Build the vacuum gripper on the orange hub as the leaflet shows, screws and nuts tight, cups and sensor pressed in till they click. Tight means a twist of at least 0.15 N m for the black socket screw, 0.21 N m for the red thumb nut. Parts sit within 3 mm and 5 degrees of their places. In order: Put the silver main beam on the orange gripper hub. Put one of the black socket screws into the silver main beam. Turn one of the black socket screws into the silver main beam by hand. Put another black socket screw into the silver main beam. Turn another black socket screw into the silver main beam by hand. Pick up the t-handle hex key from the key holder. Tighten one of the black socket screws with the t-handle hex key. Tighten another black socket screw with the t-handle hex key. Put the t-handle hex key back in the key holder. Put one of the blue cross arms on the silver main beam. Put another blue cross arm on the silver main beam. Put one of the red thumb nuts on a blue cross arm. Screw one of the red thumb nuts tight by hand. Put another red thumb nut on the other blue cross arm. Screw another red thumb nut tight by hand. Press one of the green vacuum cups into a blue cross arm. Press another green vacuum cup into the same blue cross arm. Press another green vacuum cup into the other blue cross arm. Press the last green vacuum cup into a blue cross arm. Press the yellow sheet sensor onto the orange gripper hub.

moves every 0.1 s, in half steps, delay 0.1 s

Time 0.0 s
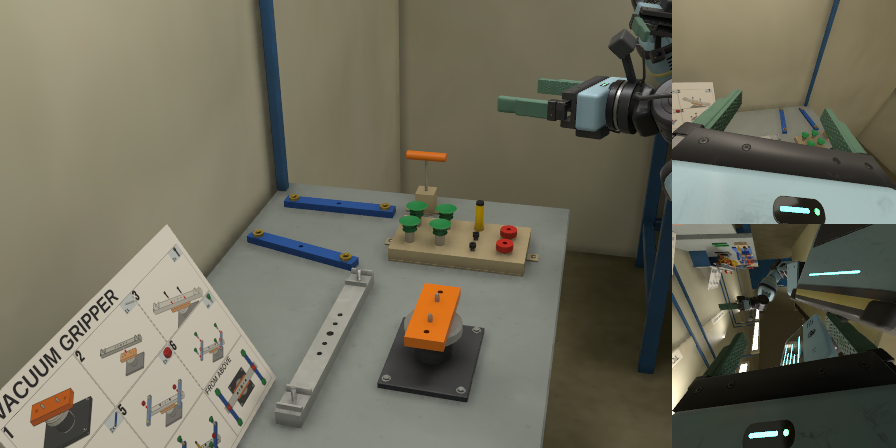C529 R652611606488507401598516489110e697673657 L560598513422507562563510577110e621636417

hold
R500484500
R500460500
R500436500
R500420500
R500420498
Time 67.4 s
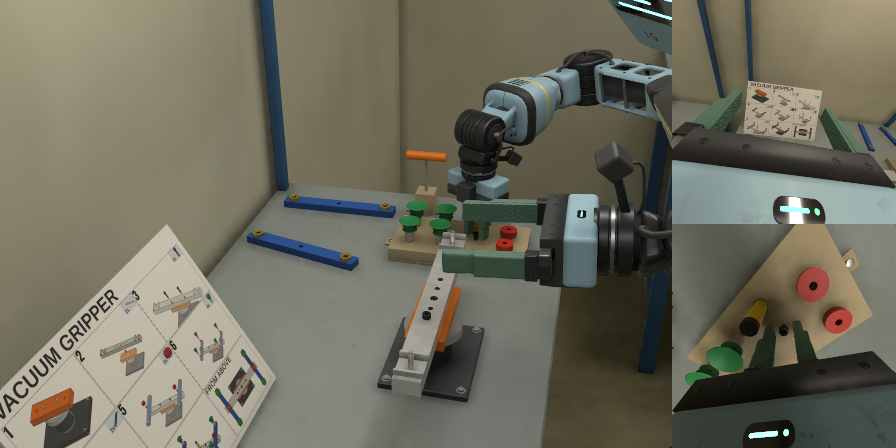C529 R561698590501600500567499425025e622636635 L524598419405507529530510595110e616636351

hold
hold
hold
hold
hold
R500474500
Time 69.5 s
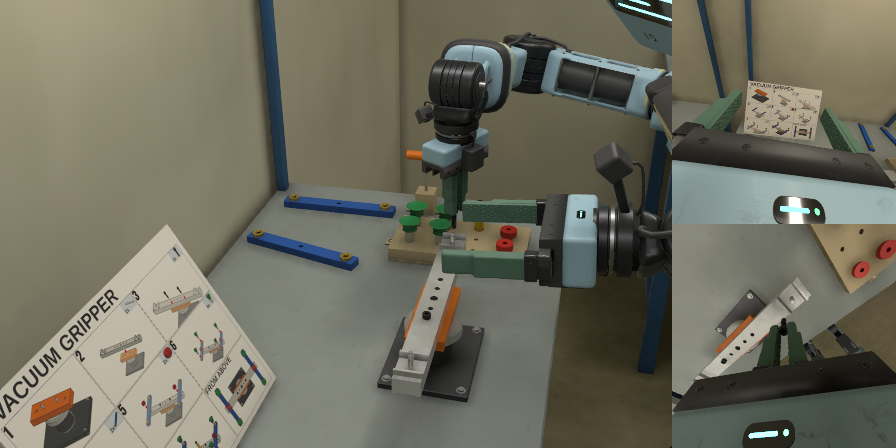C529 R541658539502600501569498573011e582617604 L524598419405507529530510595110e615636351

R468526416498444500500
R477536439498458502500
R486534463498472502500
R493526484500484502500
R498516494
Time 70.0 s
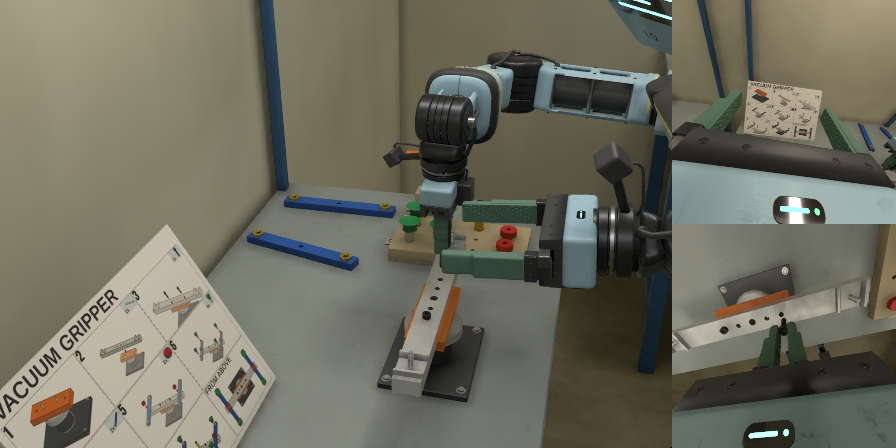C529 R535665522501600501533499594011e573620587 L524598419405507529530510595110e616636351

hold
hold
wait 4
R498502500
R498506500
R498510500
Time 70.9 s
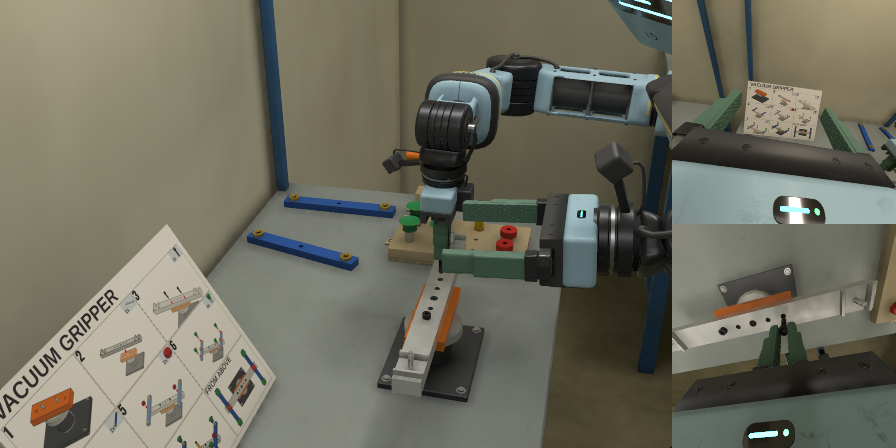C529 R534666521501600501532499595011e573621586 L524598419405507529530510595110e616636351

R498512500
R500512500
R500510500
R500510500
R500510500
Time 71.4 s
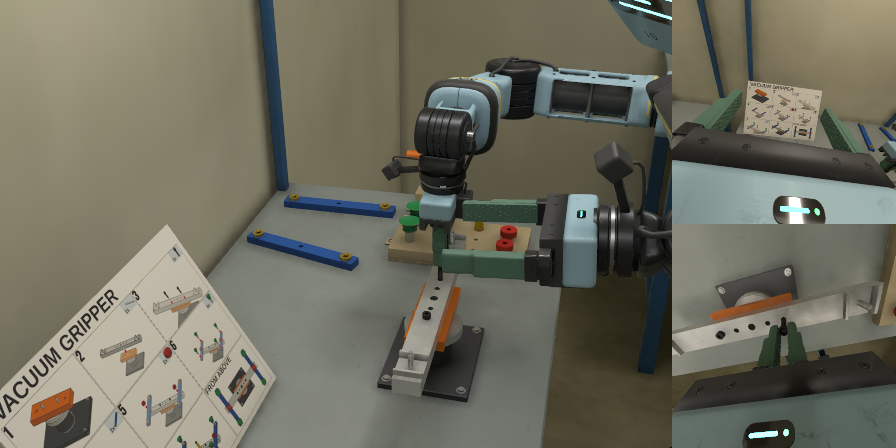C529 R534669521501600501532499595011e573622586 L524598419405507529530510595110e616636351

R500512500
R500512500
R500510500
R500510500
R500510500
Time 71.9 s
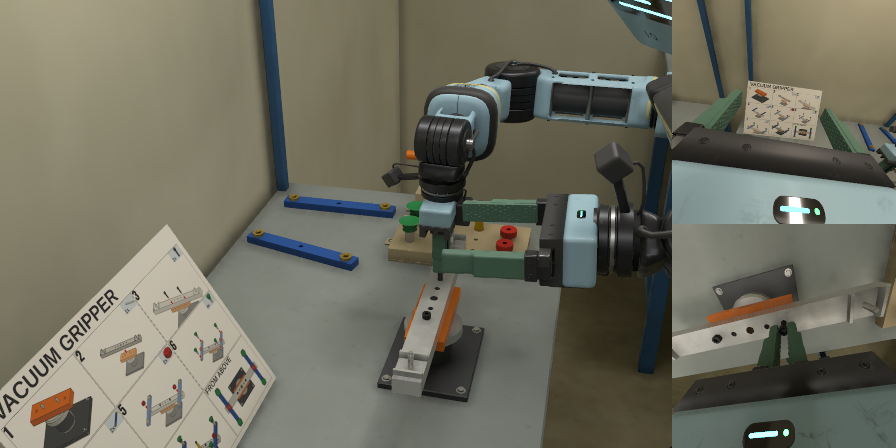C529 R534672521501600501532499595011e573624587 L524598419405507529530510595110e616636351

R500510500
R500510500
R500512500
R500512500
R500508500
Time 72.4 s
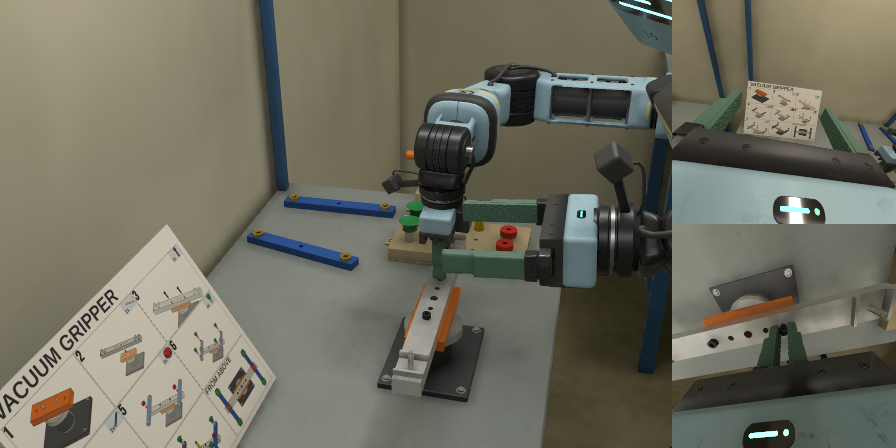C529 R534675521501600501532499595011e573625587 L524598419405507529530510595110e616636351

R500500500500500500500
hold
hold
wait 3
R500500500500546500500
R500500500502592500500
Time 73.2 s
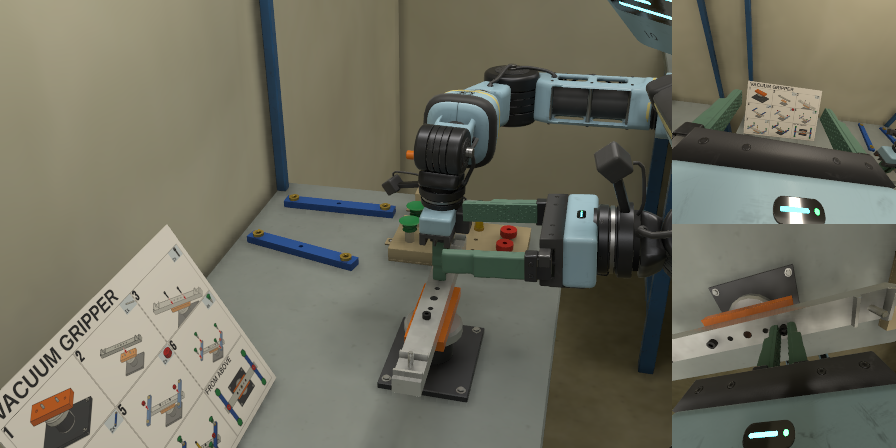C529 R534676521501600501536499593011e573626587 L524598419405507529530510595110e616636351

R500500500502608500500
R500500500500608500500
R500500500500608500500
R500500500502608500500
R500500500502610500500
